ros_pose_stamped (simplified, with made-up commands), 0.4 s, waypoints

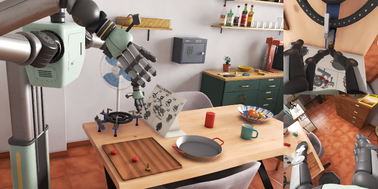R 496 -410 642, 79 9 -60, -4 -98 -19, 126, tips 0 -75 145, 23 74 147, 0 74 147, -23 74 147. L 384 630 113, 17 -15 -98, -50 84 -21, 0, tips 0 6 144, 23 -78 145, 0 -7 146, -23 -87 141. Base. Camera 538 -1171 789, -7 95 -29, 99 10 6
right_pose: {position: {x: 0.4961, y: -0.4101, z: 0.6420}, orientation: {x: -0.893, y: 0.060, z: -0.438, w: 0.079}}
right_gripper: {position: 0.1261}
right_thumb: {thumb_x: 0.0000, thumb_y: -0.0753, thumb_z: 0.1451}
right_index: {index_x: 0.0230, index_y: 0.0736, index_z: 0.1467}
right_middle: {middle_x: 0.0000, middle_y: 0.0736, middle_z: 0.1467}
right_ring: {ring_x: -0.0230, ring_y: 0.0736, ring_z: 0.1467}
left_pose: {position: {x: 0.3842, y: 0.6295, z: 0.1134}, orientation: {x: -0.269, y: 0.957, z: -0.093, w: 0.062}}
left_gripper: {position: 0.0000}
left_thumb: {thumb_x: 0.0000, thumb_y: 0.0061, thumb_z: 0.1436}
left_index: {index_x: 0.0230, index_y: -0.0779, index_z: 0.1449}
left_middle: {middle_x: 0.0000, middle_y: -0.0074, middle_z: 0.1459}
left_ring: {ring_x: -0.0230, ring_y: -0.0871, ring_z: 0.1412}
base: {forward: 0.0000, left: 0.0000, turn_left: 0.000}

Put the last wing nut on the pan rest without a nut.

right_pose: {position: {x: 0.4965, y: -0.4104, z: 0.6417}, orientation: {x: -0.893, y: 0.060, z: -0.439, w: 0.079}}
left_pose: {position: {x: 0.3843, y: 0.6313, z: 0.1133}, orientation: {x: -0.575, y: 0.810, z: -0.112, w: 0.028}}
left_thumb: {thumb_x: 0.0000, thumb_y: -0.0259, thumb_z: 0.1201}
left_index: {index_x: 0.0230, index_y: -0.0775, index_z: 0.1451}
left_middle: {middle_x: 0.0000, middle_y: 0.0411, middle_z: 0.1014}
left_ring: {ring_x: -0.0230, ring_y: -0.0868, ring_z: 0.1414}
